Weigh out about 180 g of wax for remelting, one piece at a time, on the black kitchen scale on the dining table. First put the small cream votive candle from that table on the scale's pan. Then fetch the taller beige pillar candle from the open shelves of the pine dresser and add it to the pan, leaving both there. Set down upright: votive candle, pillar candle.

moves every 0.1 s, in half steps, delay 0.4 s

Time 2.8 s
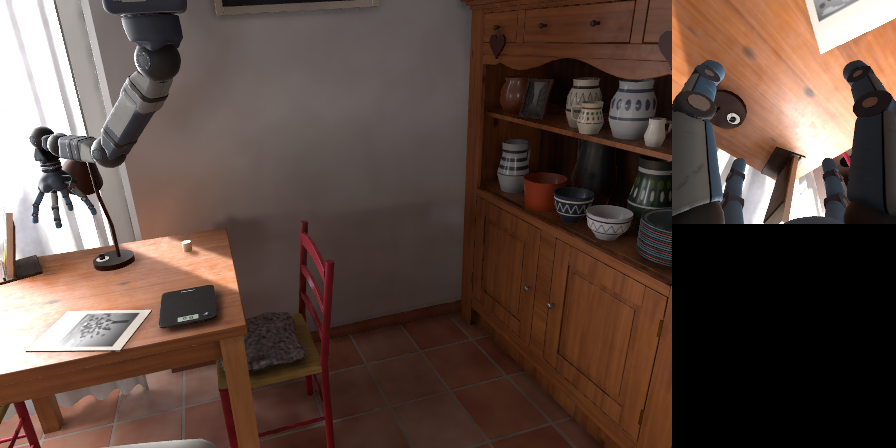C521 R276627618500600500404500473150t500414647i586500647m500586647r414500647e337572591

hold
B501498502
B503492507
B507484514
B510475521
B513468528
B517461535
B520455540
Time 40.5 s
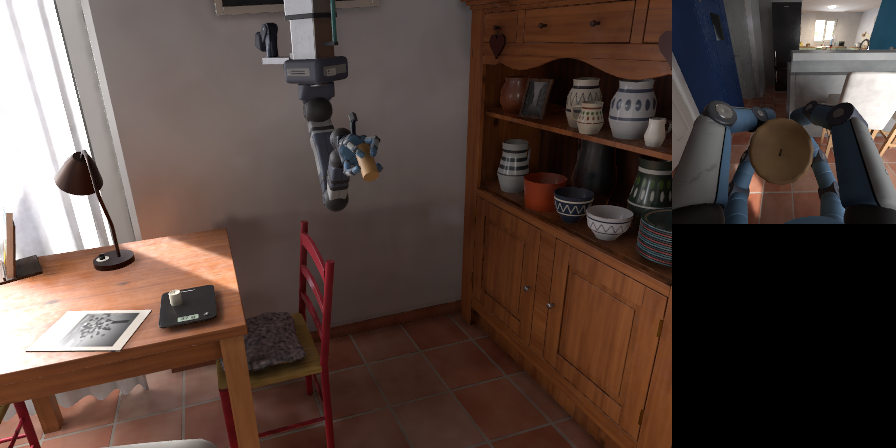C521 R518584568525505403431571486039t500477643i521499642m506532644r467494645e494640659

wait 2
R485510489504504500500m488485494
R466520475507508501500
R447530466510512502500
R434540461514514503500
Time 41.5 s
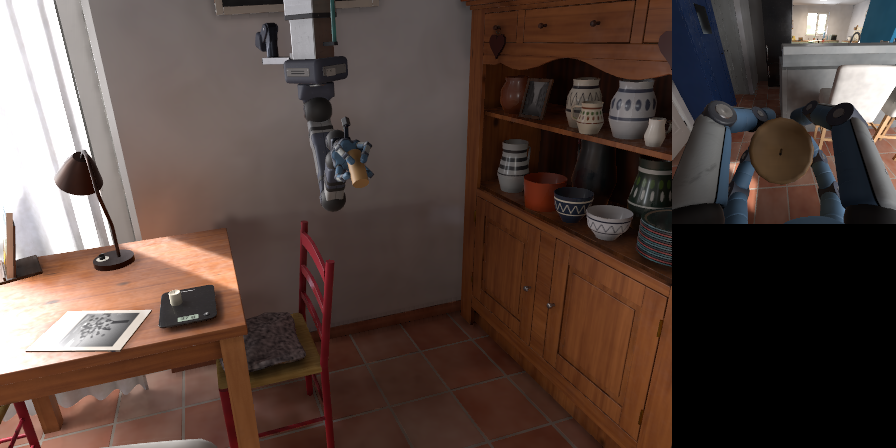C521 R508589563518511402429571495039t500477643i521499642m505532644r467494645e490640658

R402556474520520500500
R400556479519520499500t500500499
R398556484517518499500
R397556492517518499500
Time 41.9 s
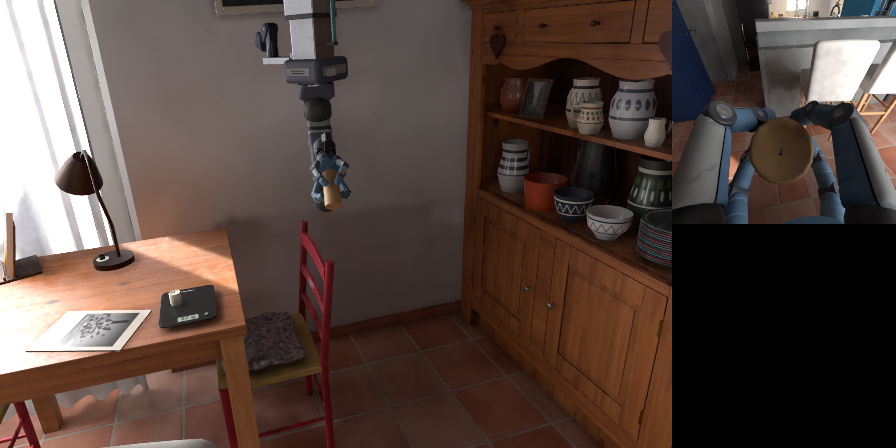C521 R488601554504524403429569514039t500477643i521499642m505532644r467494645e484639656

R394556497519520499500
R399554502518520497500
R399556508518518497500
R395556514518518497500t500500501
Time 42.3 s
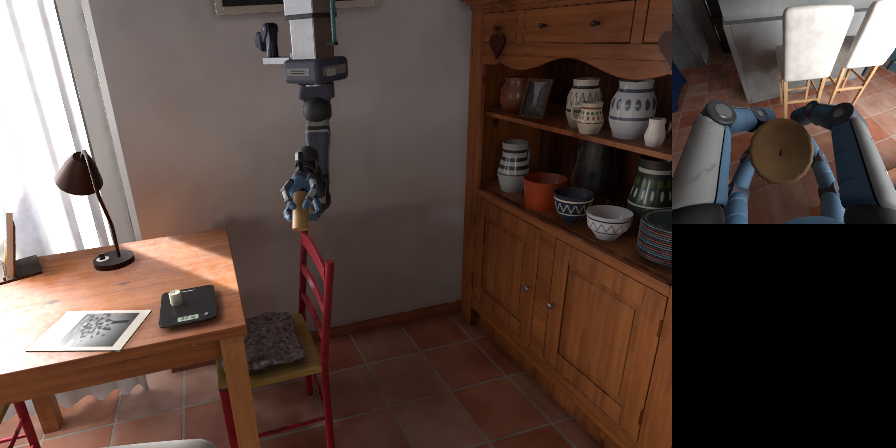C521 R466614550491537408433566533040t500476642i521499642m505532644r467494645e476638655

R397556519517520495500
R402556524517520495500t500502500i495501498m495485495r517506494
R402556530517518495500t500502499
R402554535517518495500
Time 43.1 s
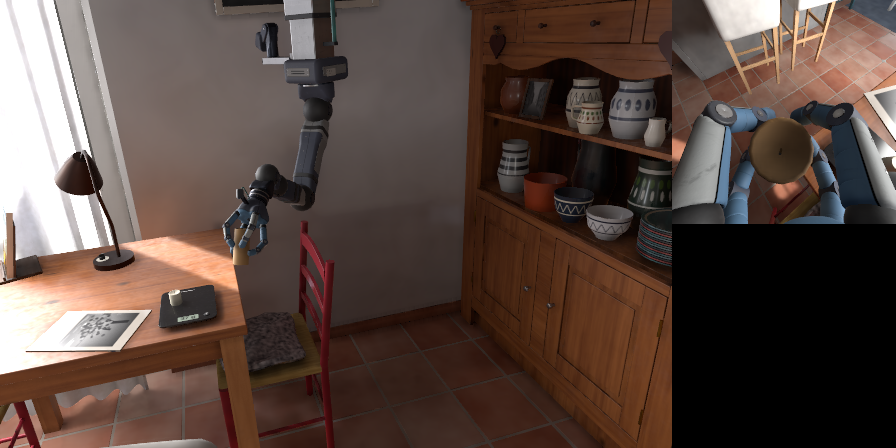C521 R422639558470561426451556566039t500477643i521499642m506531644r468494645e462636657

R415554560516520491500
R419554565514520492500
R423554569513520490500
R429556569513518490500
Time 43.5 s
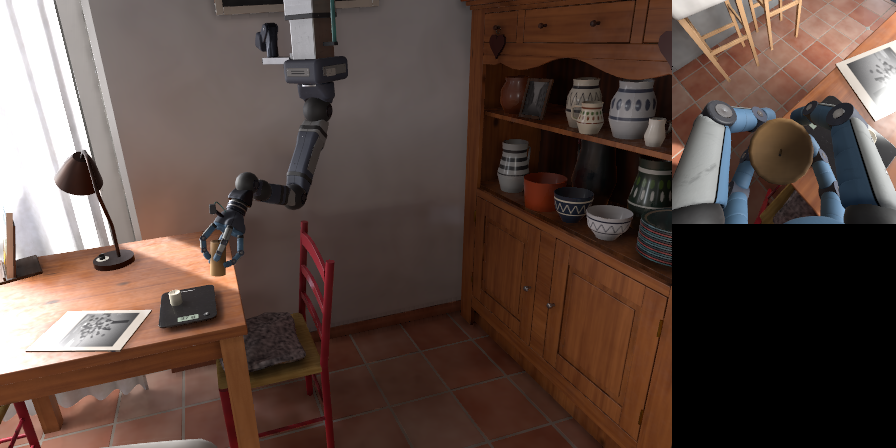C521 R403652568465571439464550579039t500477642i521499642m506531644r468494645e454635659

R452564546510512493500
R476570525505506496500m492486495
R491562510
R497546503r517507494
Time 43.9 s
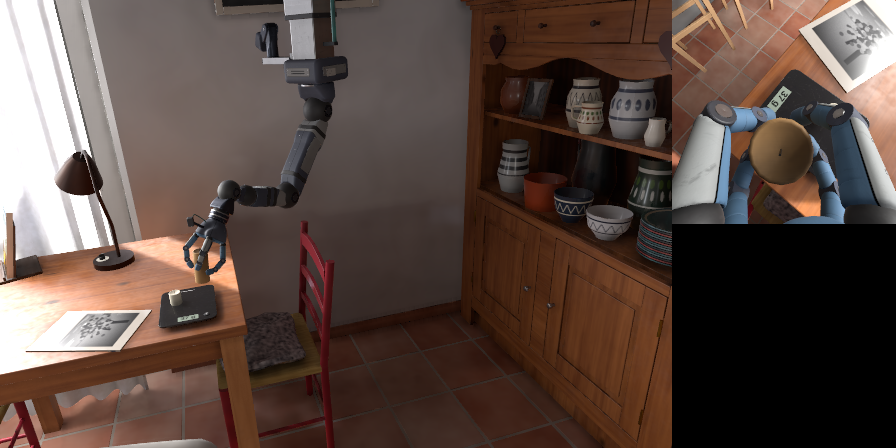C521 R385664583462579452480543588039t500477642i521499642m506531644r468494645e448635663

R502530499
R502520499
R502512499
R502508499
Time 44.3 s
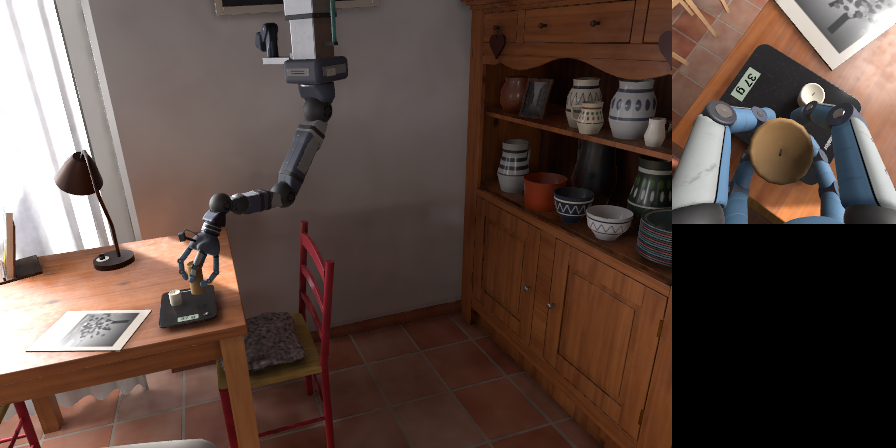C521 R380678588463582457485541590039t500477642i521499642m506531644r468493645e448636665

hold
hold
R500500500t500501500i496500498m494489497r513506496
Rt500501500i499500499m498496499r504502499
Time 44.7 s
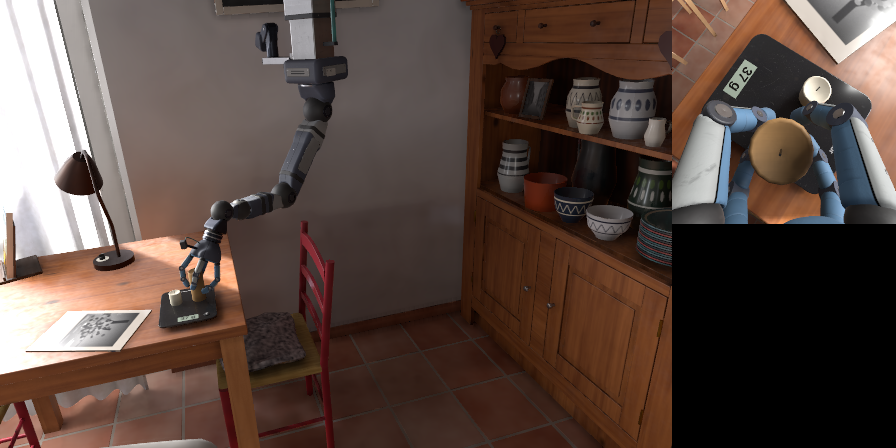C521 R381682588462582457485541590039t500477642i521499642m506531644r468494645e448637666

Rt500499500i501500500m500501500r499500500
hold
Rt500499500i501500500
Rt500498500i501500500m499501500r499501500
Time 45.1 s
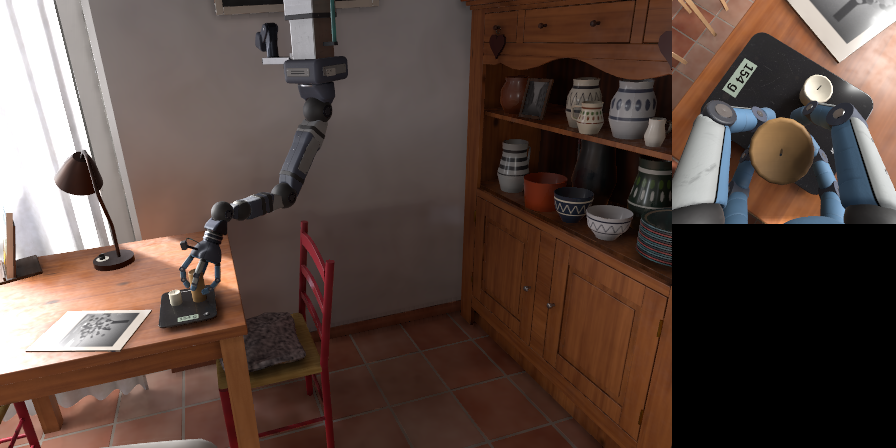C521 R381683588462582457485541590039t500477643i522499642m506531644r468493645e448637666

Rt500497500i503500500m499503500r497501500
Rt500490502i511500502m497508501r492503501
Rt500485503i517501503m495514501r486506501
Rt500482503i520501503m495515501r486505501
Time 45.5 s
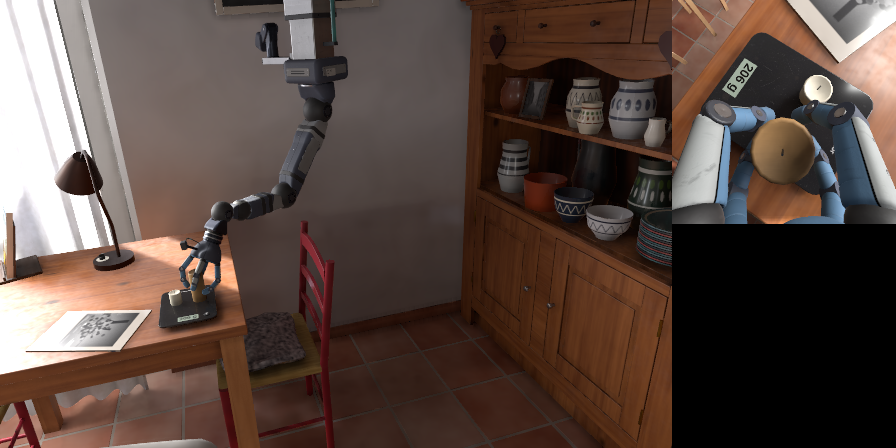C521 R381683588462582457485541590042t500476643i523499642m507533645r466493645e448637666

Rt500485502i517501503m496512501r489504501
Rt500490501m498506501r495502501
Ri506500501m499501501
Ri503500500r501501500
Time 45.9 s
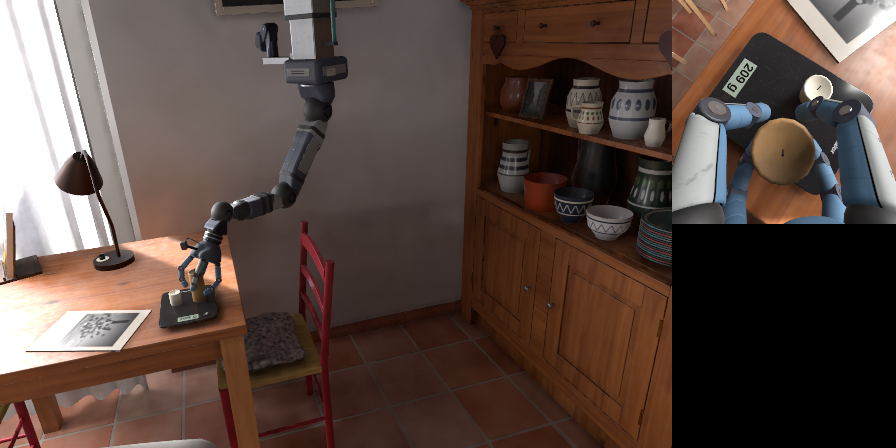C521 R381683588462582457485541590062t500464645i534499644m503542645r457497646e448637666

R500498500
R503482503497500503500
R508464508492500508500
R513448514489500511500
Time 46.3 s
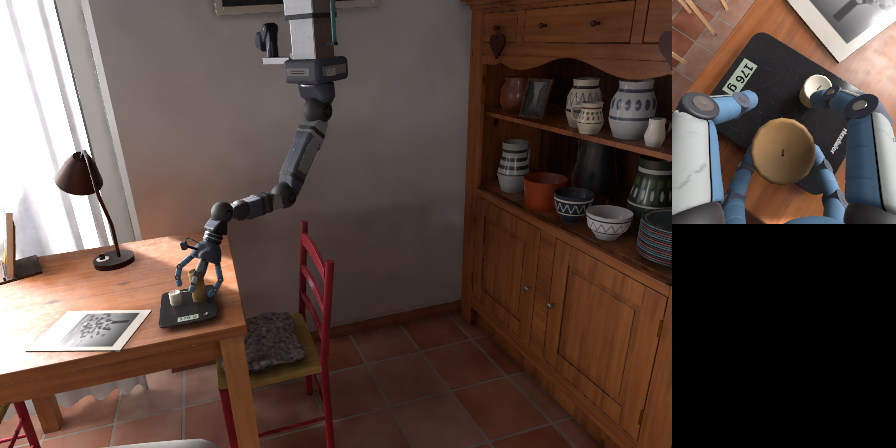C521 R381683588462582457485541590083t500451646i548500647m500550647r450499647e448637666

R514436518486500513500
R521430524481500517500
R527432532477500518500
R533436538476500521500
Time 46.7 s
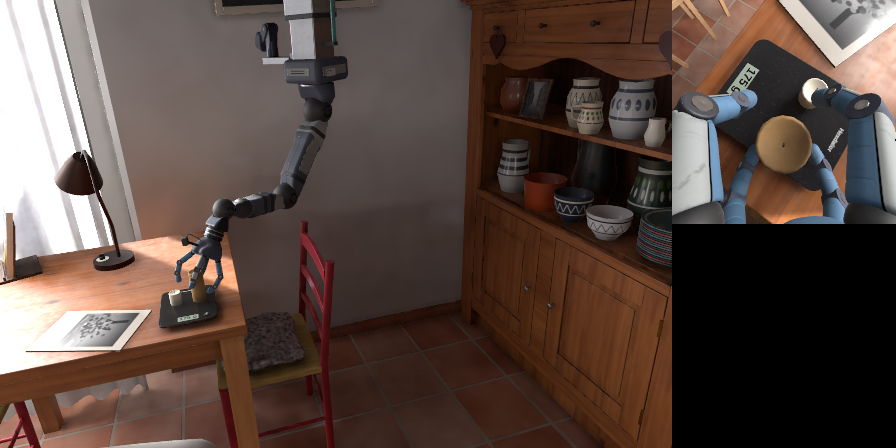C521 R382677589459579454483544588082t500451646i549500647m500549647r451500647e451640669

R532438541476500521500
R530450535479500517500
R522464526484500513500
R511482511
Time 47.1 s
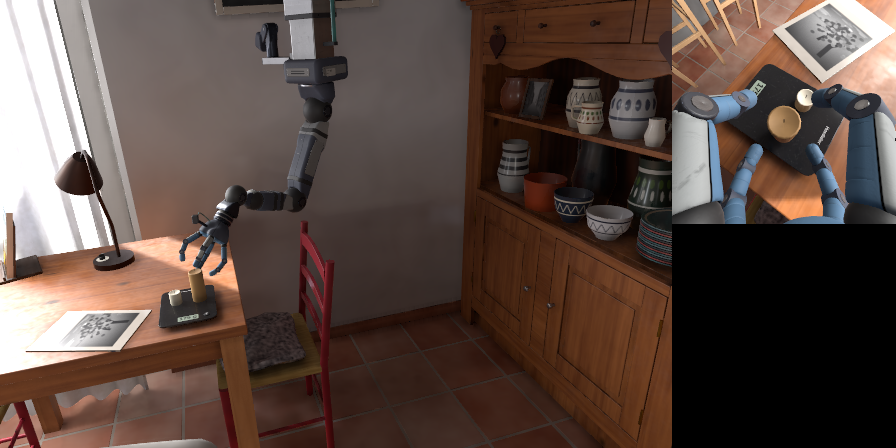C521 R386662595450565443477554581082t500451646i549500647m500549647r451500647e460647679

R503494503
hold
hold
hold
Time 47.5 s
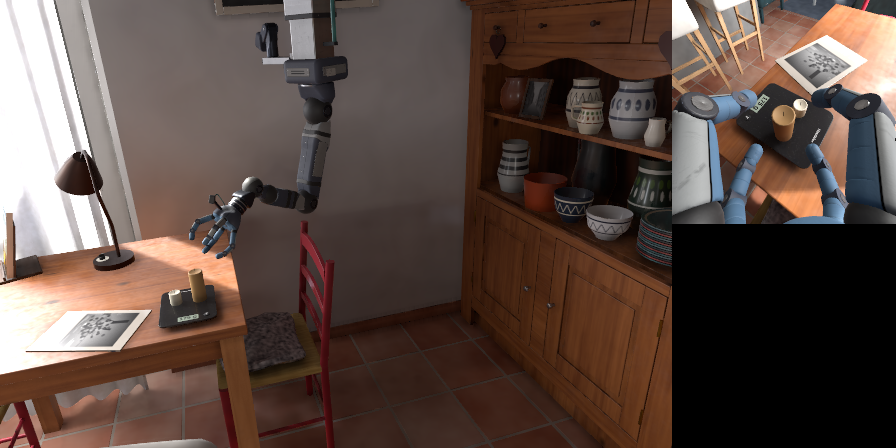C521 R392651601443551435470561574082t500451646i549500647m500549647r451500647e467651687

hold
hold
hold
hold
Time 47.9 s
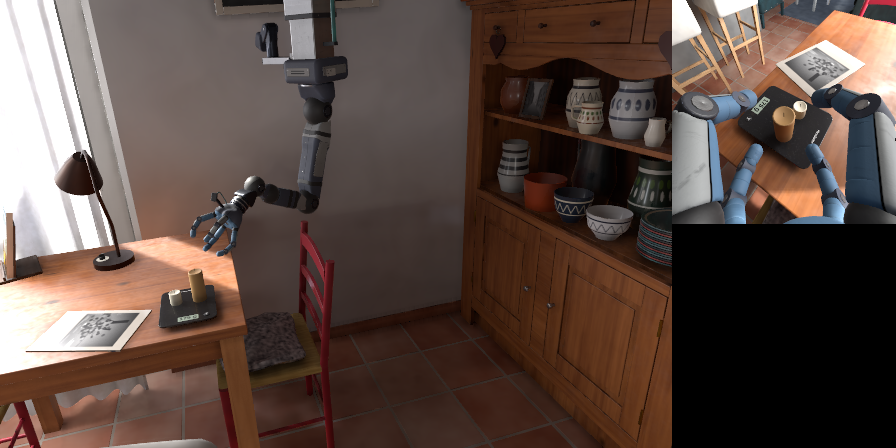C521 R392651601443551435470561574082t500451646i549500647m500549647r451500647e467651687

hold
hold
hold
hold
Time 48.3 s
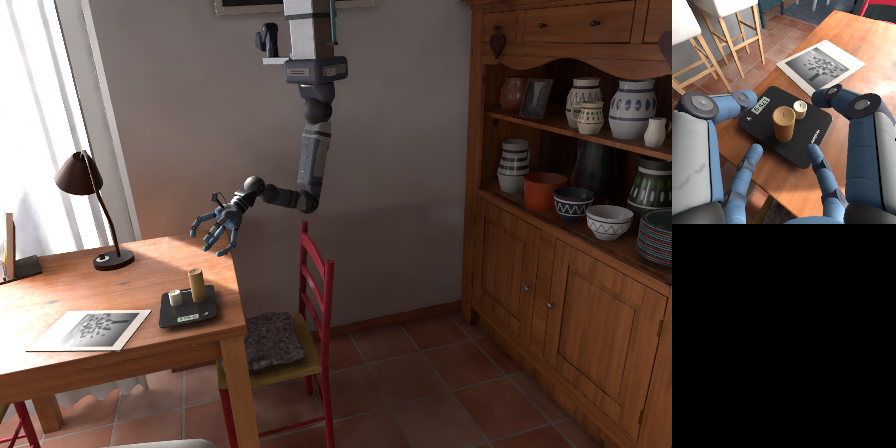C521 R392651601443551435470561574082t500451646i549500647m500549647r451500647e467651687

hold
hold
hold
hold
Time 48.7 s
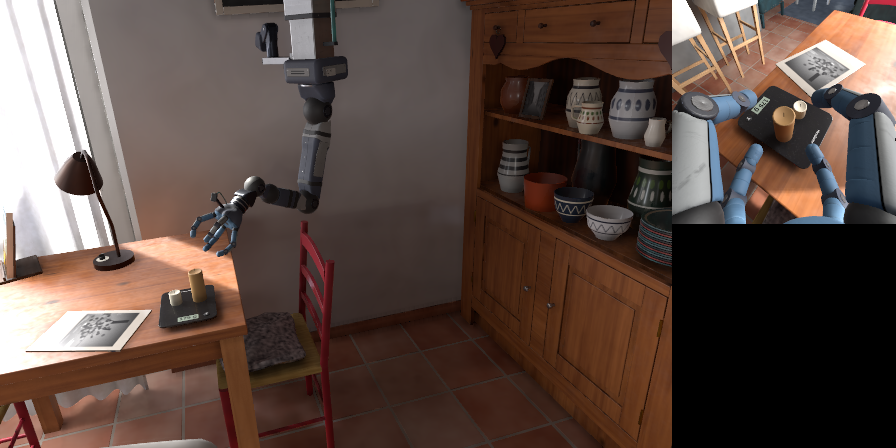C521 R392651601443551435470561574082t500451646i549500647m500549647r451500647e467651687

done
